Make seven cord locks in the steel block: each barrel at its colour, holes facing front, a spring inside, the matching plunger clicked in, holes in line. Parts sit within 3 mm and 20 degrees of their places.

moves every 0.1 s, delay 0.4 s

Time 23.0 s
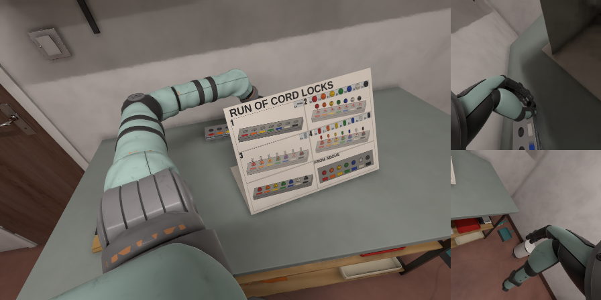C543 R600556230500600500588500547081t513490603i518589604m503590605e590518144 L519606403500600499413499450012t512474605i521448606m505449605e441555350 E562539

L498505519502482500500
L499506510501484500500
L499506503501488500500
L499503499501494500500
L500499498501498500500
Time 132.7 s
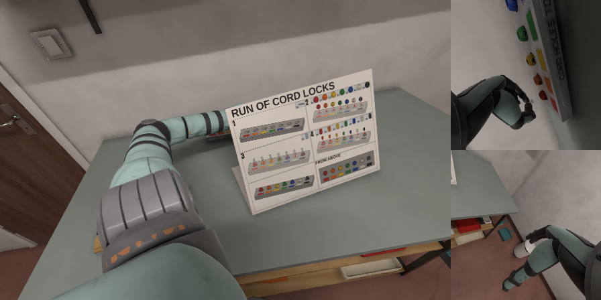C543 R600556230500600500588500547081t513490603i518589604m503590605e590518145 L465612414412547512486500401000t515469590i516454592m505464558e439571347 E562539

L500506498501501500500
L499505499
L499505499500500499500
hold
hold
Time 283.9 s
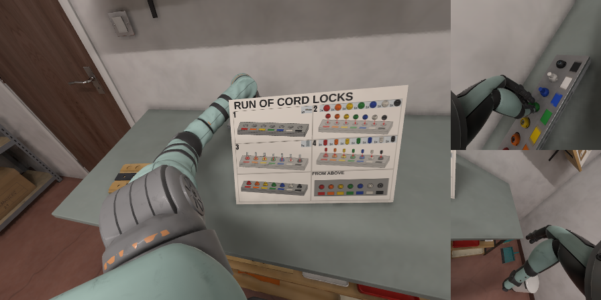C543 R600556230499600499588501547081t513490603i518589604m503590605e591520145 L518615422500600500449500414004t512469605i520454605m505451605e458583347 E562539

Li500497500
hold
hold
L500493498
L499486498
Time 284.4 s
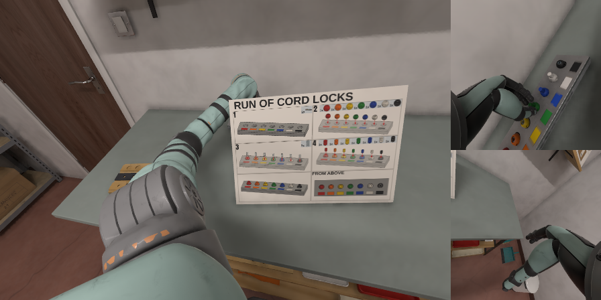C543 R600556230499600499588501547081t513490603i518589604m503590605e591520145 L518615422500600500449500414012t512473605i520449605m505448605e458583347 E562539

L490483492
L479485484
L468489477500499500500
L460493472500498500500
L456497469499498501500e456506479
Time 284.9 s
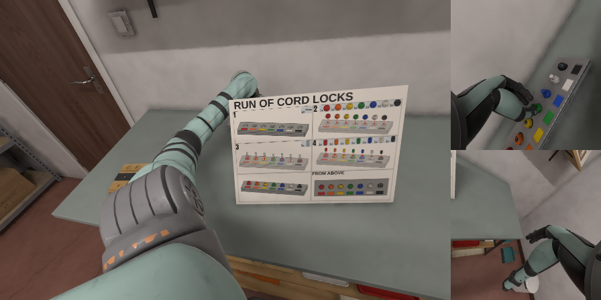C543 R600556230499600499588501547081t513490603i518589604m503590605e591520145 L516610421500600500449500414013t512474605i520448605m505448605e455582347 E562539

L455499468499498501500
L456499468499498500500
L456499468499498500500
L455499468499498501500e465505467
L455499468499498501500e468506464
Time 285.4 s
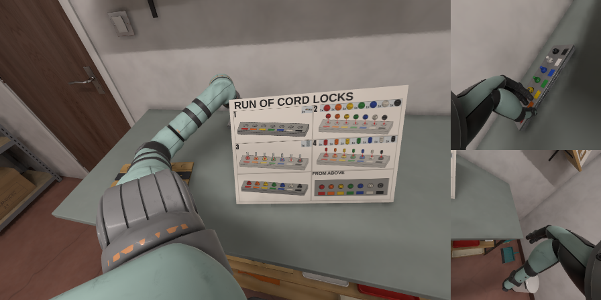C543 R600556230499600499588501547081t513490603i518589604m503590605e592520145 L495608406500600501451501413013t512474605i520448605m505448605e432584337 E562539

L456499467499498500500
L457499467499498500500
L457499466499498501500
L457499465499498501500e477501454
L458499465499498500500e481500452
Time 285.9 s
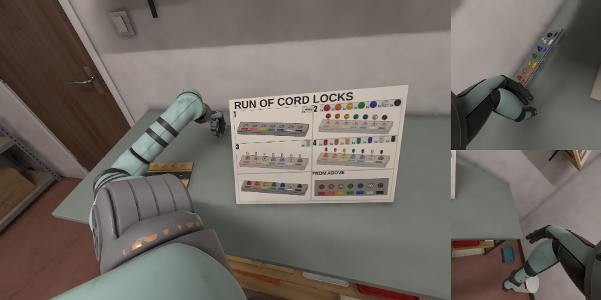C543 R600556230499600499588501547081t513490603i518589604m503590605e592520145 L474608391500600501454501411013t512474605i520448605m505448605e416587322 E562539

L458499465499498500500e484498450
L458498465499498500500e487497448
L458499464499498500500e492497448
L458500465500498500500
L458501466500498500500
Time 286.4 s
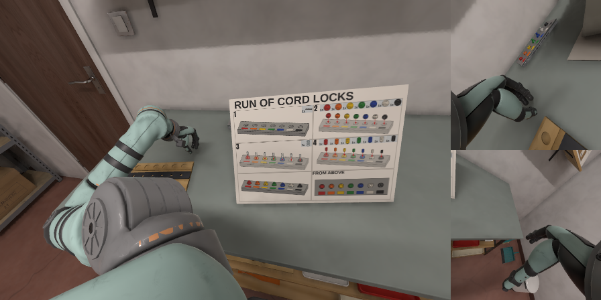C543 R601556231499600499588501547081t513490603i518589604m503590605e592520146 L449608370500600500458500409013t512474605i520448605m505448605e401587291 E562539

L464506470499498501500
L471512476499498501500e510505467
L482515485499498500500
L493514494
L499509499
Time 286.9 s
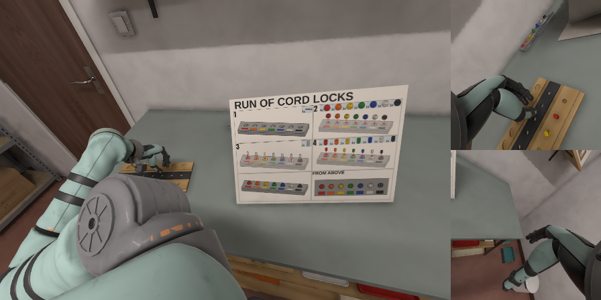C543 R601556231499600499588501547081t513490603i518589604m503590605e592520146 L429608354500600501461501408013t512474605i520448605m505448605e400586268 E562539

hold
L499499500500499500500
hold
L499499499
L500503500
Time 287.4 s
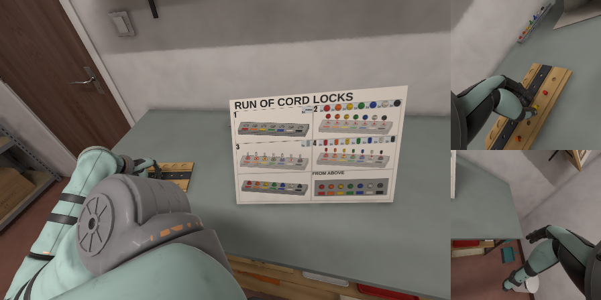C543 R601557231499600499588501547081t513490603i518589604m503590605e592520146 L424615348500600500463500407013t512474605i520448605m505448605e404590258 E562539

L500507501
L499509500
L499508500
L500505500
hold
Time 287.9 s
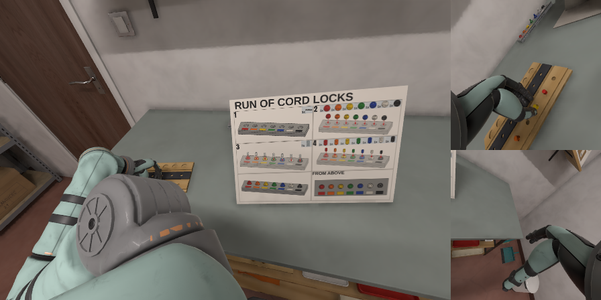C543 R601557231499600499588501547081t513490603i518589604m503590605e592520146 L423617349500600500464500407013t512474605i520448605m505448605e405590258 E562539

hold
Lt501500500
hold
Lt501499500
L499499500
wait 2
Lt500497499i500502500m500501500
Lt500494500i500505500m500504500
Li500505500m500504500
Li500506500m500504500
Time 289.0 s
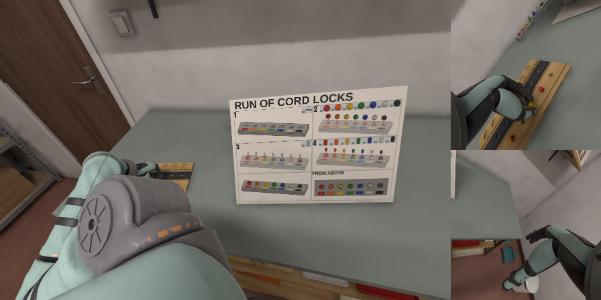C543 R601557231499600499588501547081t513490603i518589604m503590605e592520146 L423620349500600500464500407012t513473605i520448605m505448605e406593258 E562539

Lt500495500i500506500m500505500
Lt500499499i500501499
Lt500497499i499503499m500500499
hold
Lm500499500
hold
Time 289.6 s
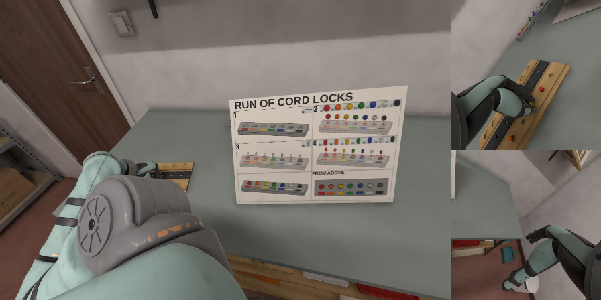C543 R601557231499600499588501547081t513490603i518589604m503590605e592520146 L423620349500600500464500407002t513468605i521455606m505453605e406592258 E562539

Li500502499m500501500
L499499500
L499497500
L500492500
L500486500
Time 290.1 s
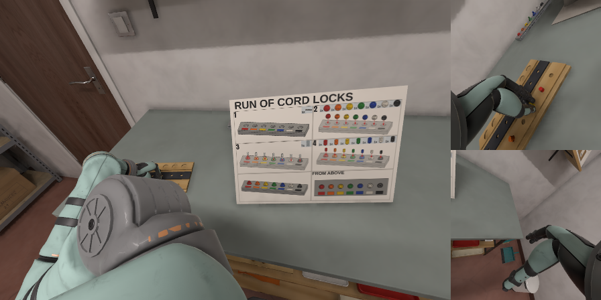C543 R601557231499600499588501547081t513490603i518589604m503590605e592520146 L423620349500600500464500407002t513468605i520455606m505452605e406592258 E562539

L504480504500502500500e491492508
L511476510500505500500
L521479519500509500500
L530486527500511500500
L536493532500511499500e496500548
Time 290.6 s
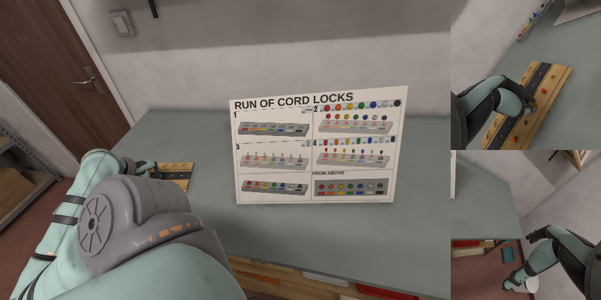C543 R601557231499600499588501547081t513490603i518589604m503590605e592520146 L423617349500600500464500407002t512468605i521455605m505453605e405590258 E562539

L538497534501511499500e503504551
L538498534501512500500e507503551
L538498533501512500500e511502551
L538498532501511500500e514501549
L538498532501511499500e518501548
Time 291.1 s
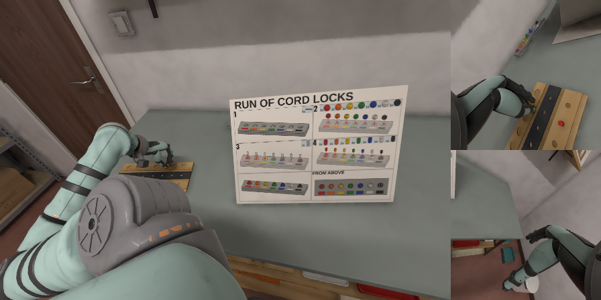C543 R601556231500600499588501547081t513490603i518589604m503590605e592520146 L436608361500600499449499414001t512468605i521455605m505453605e399585277 E562539

L539498533501512499500e522500547
L538498533501512500500e525499545
L538498533501511500500e529499543
L538498533501511499500
L538498533501512499500
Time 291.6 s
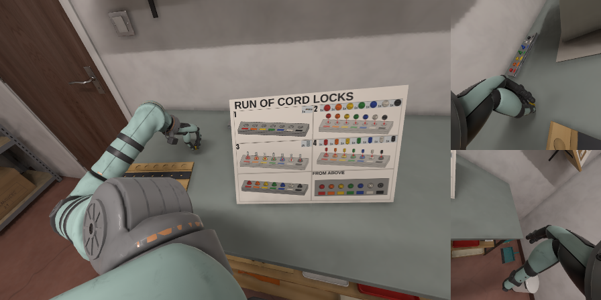C543 R600556230500600499588501547081t513490603i518589604m503590605e592520146 L459608382500600499430499429001t512468605i521455605m505453605e407585310 E562539

L538498532501512499500
L538498533502511500500
L538498533502511500500e548494533
L538498532501511499500
L538498532501512499500
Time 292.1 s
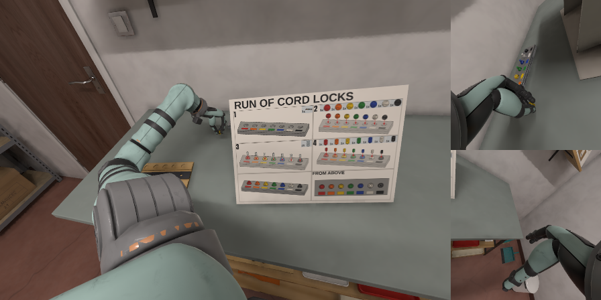C543 R600556230500600499588501547081t513490603i518589604m503590605e592520145 L478608399500600499417499445001t512468605i521455605m505453605e420583329 E562539

L534498529501512500500
L529498524502511500500
L520501515502510500500
L511505506501508500500
L505504501501505500500
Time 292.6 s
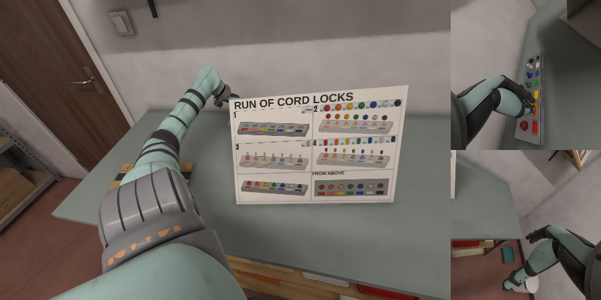C543 R600556230500600499588501547081t513490603i518589604m503590605e592520145 L499609418500600499407500464001t512468605i521455605m505453605e447578347 E562539

hold
hold
hold
hold
hold
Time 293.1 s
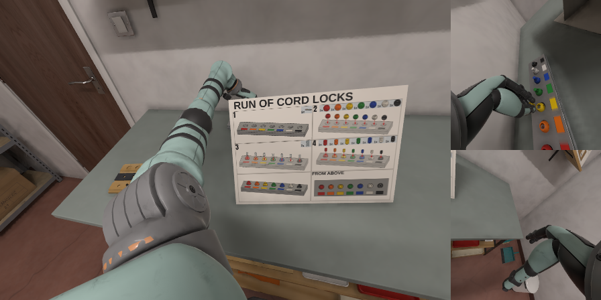C543 R600556230500600499588501547081t513490603i518589604m503590605e591520145 L508610426500600499402500480001t512468605i521455605m505453605e467569354 E562539

L500498497
L500497497
L500497497
hold
hold
L499502498
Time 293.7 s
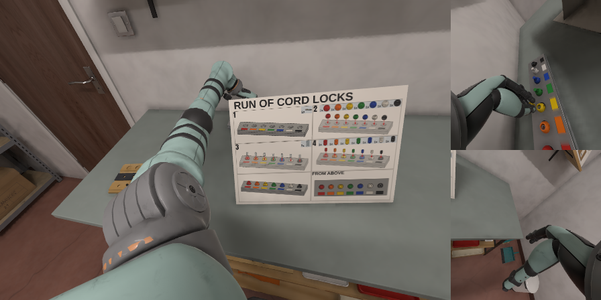C543 R600556230499600499588501547081t513490603i518589604m503590605e591520145 L508610425500600500402500480001t512468605i521455605m505453605e467570353 E562539

L499507498
L499508498500500499500
L500507498
L500503498
hold
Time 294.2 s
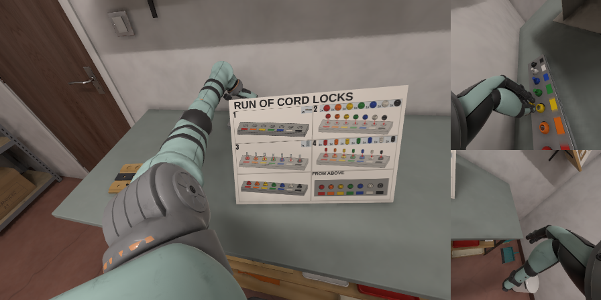C543 R600556230499600499588501547081t513490603i518589604m503590605e591520145 L508611425500600500402500480001t512468605i521455605m505453605e467570353 E562539

L500498496
L500498495
L500498496
hold
hold
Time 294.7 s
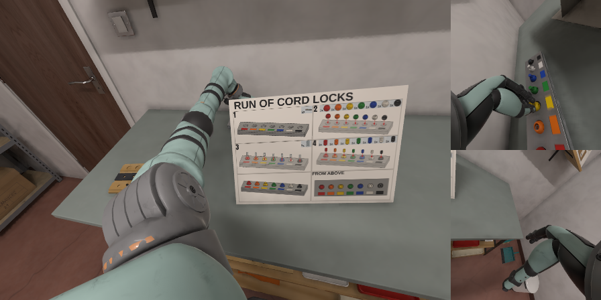C543 R600556230499600499588501547081t513490603i518589604m503590605e591520145 L509615425501600500402501480001t512468605i521455605m505453605e467572353 E562539

Li499501500
Lt500499500i500501500
Lt500501500i500499500m500499500
Lt500502500m500498500
Lt500502500i500498500m500497500
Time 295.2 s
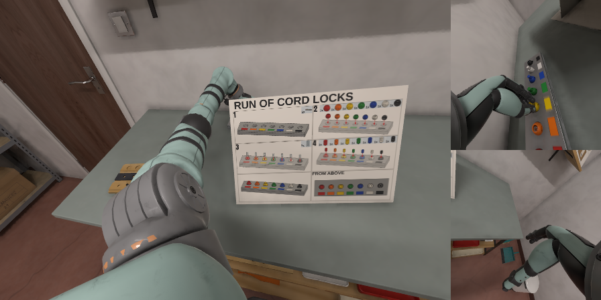C543 R600556230499600499588501547081t513490603i518589604m503590605e591520145 L509615424501600500402501480001t512468605i521455605m505453605e466573353 E562539

Lt500503500i500497500m500497500
Lt500504500i500494500m500496500
Lm500498500
Li499497500
hold
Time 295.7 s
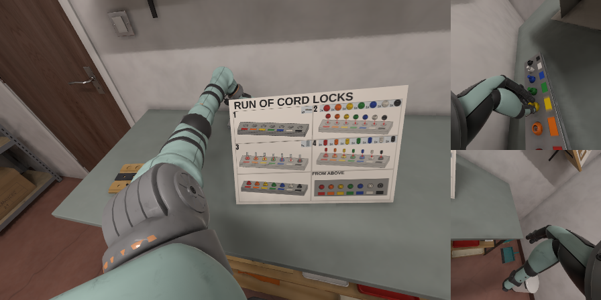C543 R600556230499600499588501547081t513490603i518589604m503590605e591520145 L509615424501600500402501480005t512470605i521454606m505451605e466573353 E562539

L500497498
L499492499
L497486498
L489484491500498500500
L478485483500497500500
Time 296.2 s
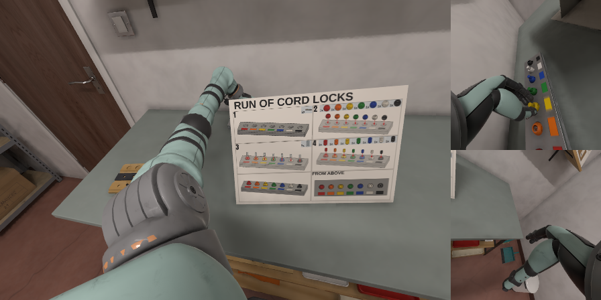C543 R600556230499600499588501547081t513490603i518589604m503590605e591520145 L509615424501600500402501480013t512473605i520448606m505448605e466573353 E562539

L467489476500496500500
L460494471500495500500
L457497468499495500500
L457498468499496499500e453512473
L457499468499496500500
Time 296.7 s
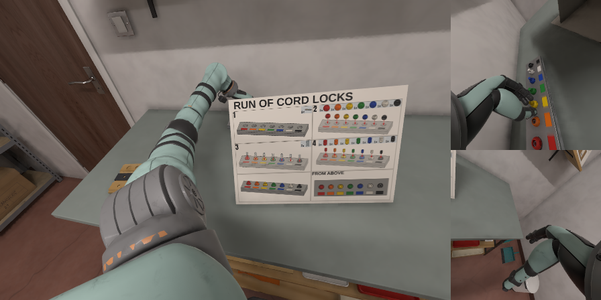C543 R600556230499600499588501547081t513490603i518589604m503590605e591520145 L502609420500600500403500477013t512473605i520448606m505448605e456575351 E562539

L457499469499495500500
L457499469499495500500
L456499468498495500500
L456499468498495500500e470505464
L457499469499495500500e474505463
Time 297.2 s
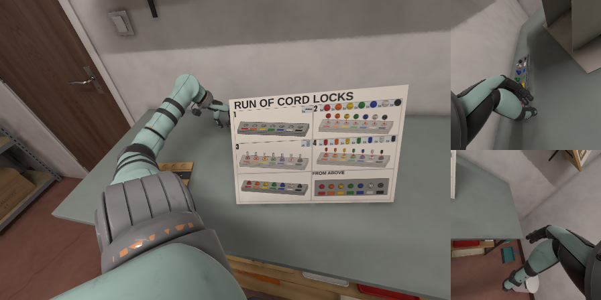C543 R600556230499600499588501547081t513490603i518589604m503590605e592520145 L480608403500600501405501468013t512473605i520448606m505448605e428581336 E562539

L457499469499495500500e475502462
L457499469499495500500e477500461
L456499469499495500500e480499461
L456498469499495500500e483499460
L457499469499495501500e486498460
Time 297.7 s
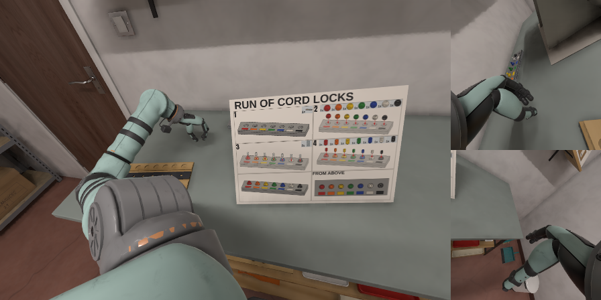C543 R601556230499600499588501547081t513490603i518589604m503590605e592520146 L457608386501600501409501459013t512473605i520448606m505448605e410584316 E562539

L456499469499495501500e488497460
L456499469500495500500
L456500469500495500500
L457500469499495500500
L459502470499494500500e498496468
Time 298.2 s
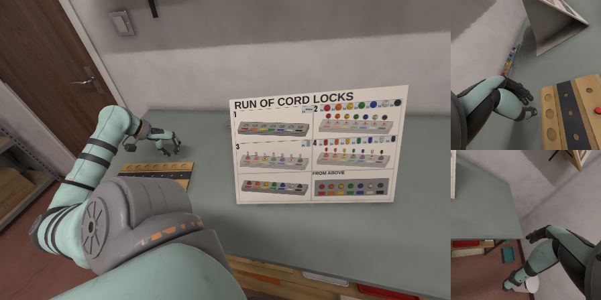C543 R601556231499600499588501547081t513490603i518589604m503590605e592520146 L433608370500600500413500450013t512473605i520448606m505448605e400584294 E562539

L465507475499494500500e503504474
L474513481499495500500
L486515490500496501500
L494513496500497501500
L499507499
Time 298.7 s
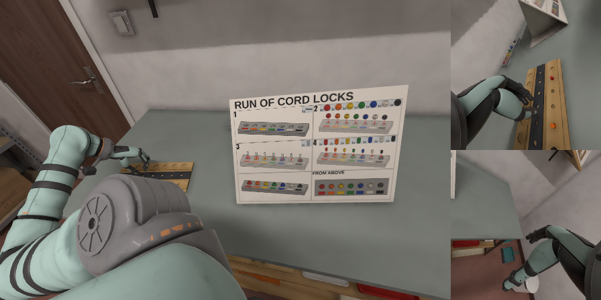C543 R601556231500600499588501547081t513490603i518589604m503590605e592520146 L409609353501600500420501440013t512473605i520448606m505448605e398583272 E562539

hold
hold
hold
hold
hold
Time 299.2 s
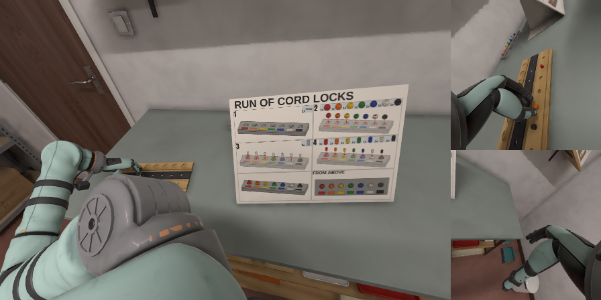C543 R600556230500600499588501547081t513490603i518589604m503590605e592520146 L405615350500600500422500437013t512473605i520448606m505448605e400586268 E562539

L500499501
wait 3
L499503499
L499508499
L500509499
L500507499
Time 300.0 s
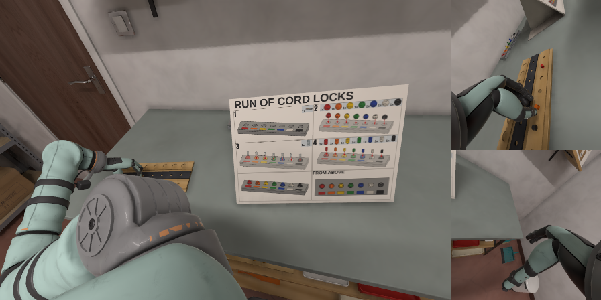C543 R600556230500600499588501547081t513490603i518589604m503590605e592520146 L405615350500600500422500437013t512473605i520448606m505448605e400586269 E562539

L500503499500499500500
hold
hold
Lt501493500i500506500m500505500
hold
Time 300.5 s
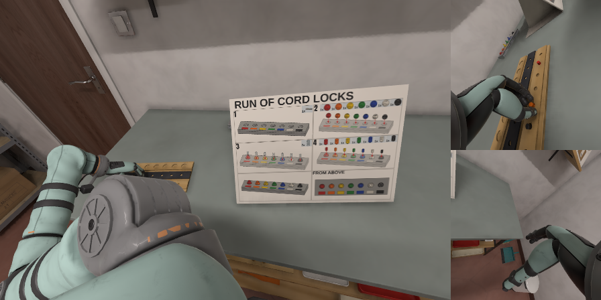C543 R600556230500600499588501547081t513490603i518589604m503590605e592520146 L405619350500600500423500437013t512474605i520448606m505448605e401589268 E562539

L500499500t501493499i500506499m500505500
Lt500493499i500506499m500505500
Lt500497499i500502500m500501500
Lm500500499
hold
L499497500
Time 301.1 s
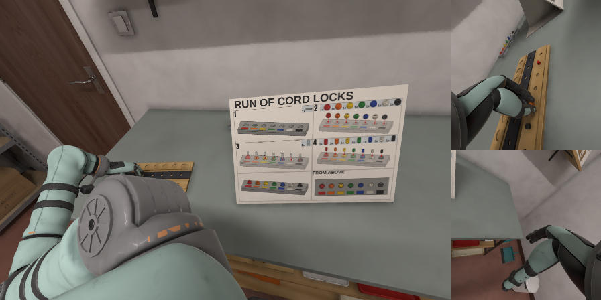C543 R600556231500600499588501547081t513490603i518589604m503590605e592520146 L405619350500600500423500436003t513468605i520454606m505452605e401589268 E562539

L499493500
L500487499
L504481503500501500500
L511475509500502500500
L521477516500503500500e494491518
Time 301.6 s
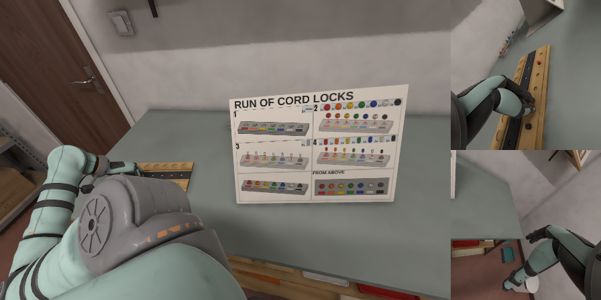C543 R600556230499600499588501547081t513490603i518589604m503590605e592520146 L405619350500600500423500436002t513468605i520455606m505452605e401588268 E562539

L533485525500504500500e498498529
L540493531500504499500e501502535
L541497533500504499500e504504538
L542498533501505500500e507504540
L542498533501505500500e510503542
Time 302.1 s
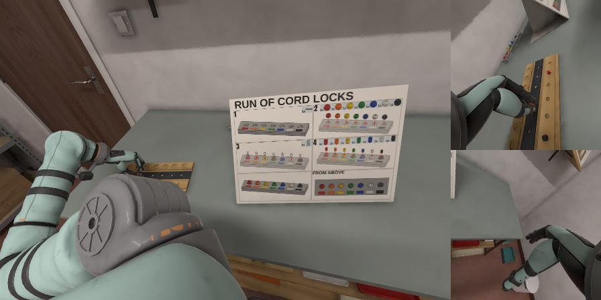C543 R601556231500600499588501547081t513490603i518589604m503590605e592520146 L410610354500600500421500439002t513468605i520455606m505452605e398583273 E562539

L542498532501504500500e512502541
L542498532501504500500e515501542
L541498533501504500500e519501543
L541498533501504499500e522500542
L542498532501504499500e525499541
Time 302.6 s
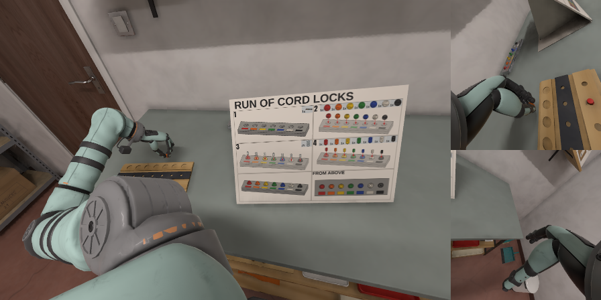C543 R601556231500600499588501547081t513490603i518589604m503590605e592520146 L433608372500600499416499446002t513468605i520455606m505452605e400584294 E562539

L542498532501505500500e528498540
L541498532501505500500e531497539
L542498532501504500500
L542498533501504500500
L542498533501504500500
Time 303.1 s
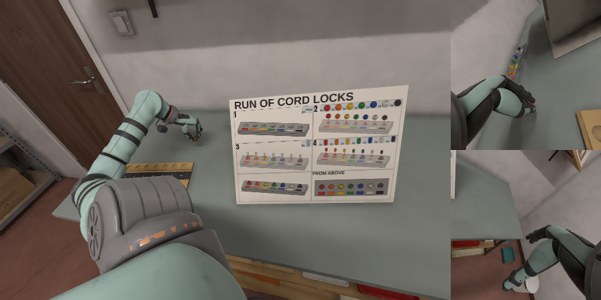C543 R601556231500600499588501547081t513490603i518589604m503590605e592520146 L456608391500600499412500453002t513468605i520455606m505452605e410584317 E562539

L542498532502504499500
L541498532502504499500
L538498530501504500500
L534498526501504500500
L525500519502504500500
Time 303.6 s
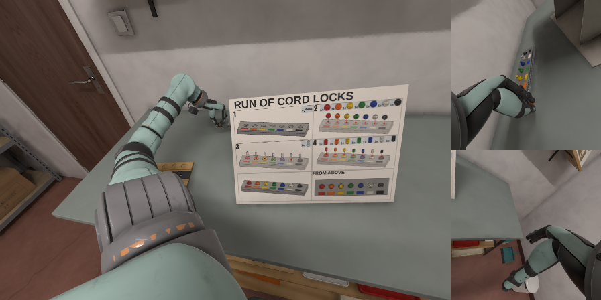C543 R600556230500600499588501547081t513490603i518589604m503590605e592520145 L479608410499600498408499461002t513468605i520455606m505452605e429579338 E562539

L515504510502504500500
L507504503
hold
hold
hold
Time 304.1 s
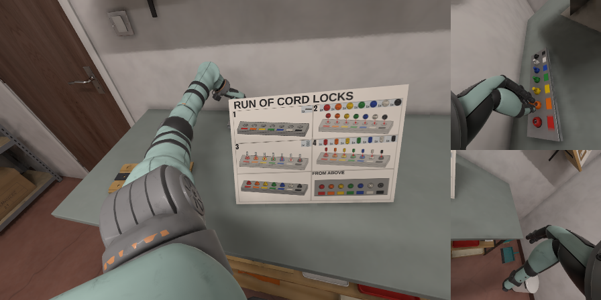C543 R600556230500600499588501547081t513490603i518589604m503590605e591520145 L497608425500600499405500468002t513468605i520455606m505452605e455572351 E562539

L500499499
hold
L500498498
hold
hold
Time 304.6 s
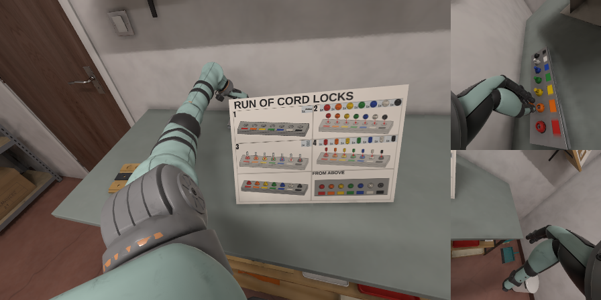C543 R600556230500600499588501547081t513490603i518589604m503590605e591520145 L499610427500600500405500470002t513468605i520455606m505452605e459571352 E562539

hold
hold
L499497498
L499497497
hold
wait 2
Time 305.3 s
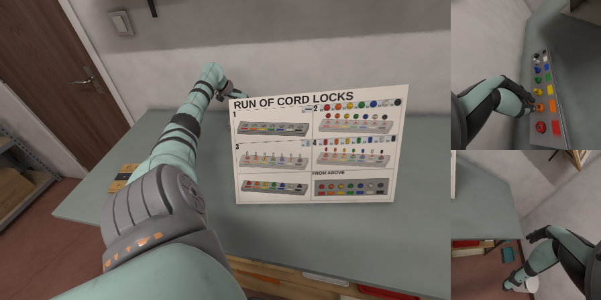C543 R600556230500600499588501547081t513490603i518589604m503590605e591520145 L499610427500600500405500470002t513468605i520455606m505452605e459571352 E562539

L500503498
L500507498
L500508498
L500507499
L500504499
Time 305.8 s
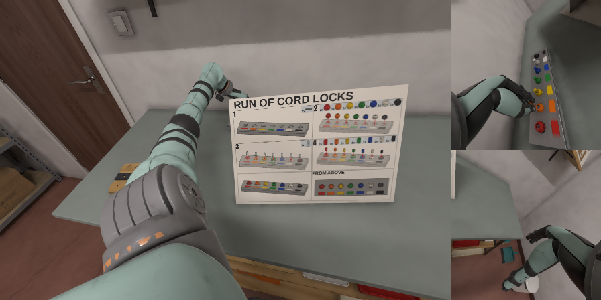C543 R600556230500600499588501547081t513490603i518589604m503590605e591520145 L499610426500600500405500470002t513468605i520455606m505452605e458572352 E562539

hold
hold
L501498499
hold
hold
